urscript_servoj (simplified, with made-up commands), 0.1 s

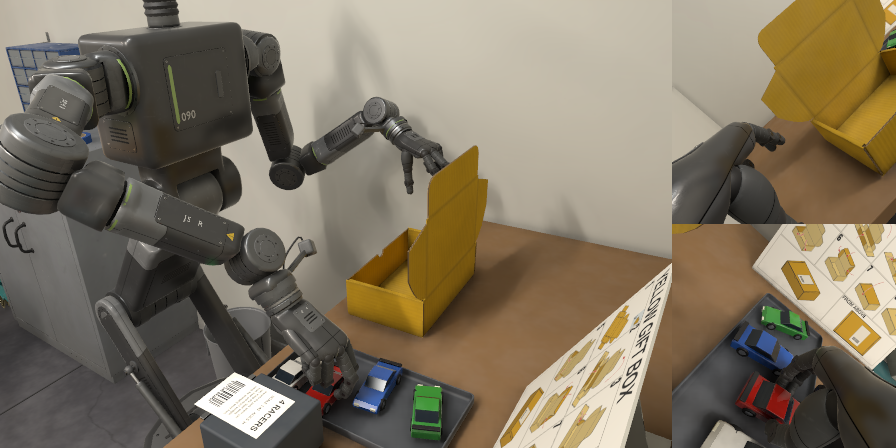R joints 85 43 -123 96 34 -42 89, 517 -222 831, 0 0 -100, 100 2 0, 35, tips 15 22 124, 23 73 125, 7 73 125, -9 41 63, -21 39 57. L joints -6 17 28 124 48 -73 -26, 401 341 935, 34 -10 -94, -90 25 -35, 96, tips 15 12 123, 24 -106 124, 6 -107 125, -10 -40 66, -21 -40 59. Torso joints 356. Base. Camera 928 -730 1390, -54 73 -41, 82 58 -5
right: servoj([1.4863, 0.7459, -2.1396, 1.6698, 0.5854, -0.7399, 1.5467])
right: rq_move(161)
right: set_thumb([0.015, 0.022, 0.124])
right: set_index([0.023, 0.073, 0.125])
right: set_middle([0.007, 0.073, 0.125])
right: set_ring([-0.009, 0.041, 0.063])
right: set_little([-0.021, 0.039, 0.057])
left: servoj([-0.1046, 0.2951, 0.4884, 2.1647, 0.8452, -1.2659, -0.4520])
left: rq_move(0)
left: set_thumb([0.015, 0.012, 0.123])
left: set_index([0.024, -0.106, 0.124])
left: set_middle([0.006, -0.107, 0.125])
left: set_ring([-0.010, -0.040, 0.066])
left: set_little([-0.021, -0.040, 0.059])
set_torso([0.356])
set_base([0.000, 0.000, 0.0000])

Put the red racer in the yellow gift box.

right: servoj([1.4879, 0.7457, -2.1397, 1.6701, 0.5877, -0.7405, 1.5452])
right: rq_move(201)
right: set_thumb([0.016, 0.039, 0.121])
right: set_index([0.022, 0.064, 0.124])
right: set_middle([0.006, 0.064, 0.123])
right: set_ring([-0.010, 0.041, 0.060])
right: set_little([-0.020, 0.039, 0.056])
left: set_thumb([0.015, 0.011, 0.123])
left: set_middle([0.006, -0.106, 0.126])
left: set_little([-0.022, -0.039, 0.058])
